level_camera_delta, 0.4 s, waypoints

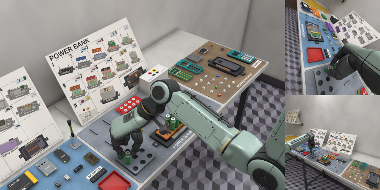R -73 773 649, 0 100 0, -100 0 -5, 5, tips 19 38 149, 22 70 150, 8 53 88, -13 49 79. Base. Camera 1665, -2 64 77, 100 3 0

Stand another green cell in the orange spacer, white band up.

R500487500500500500495t501514496i501487496m500499494r500500495
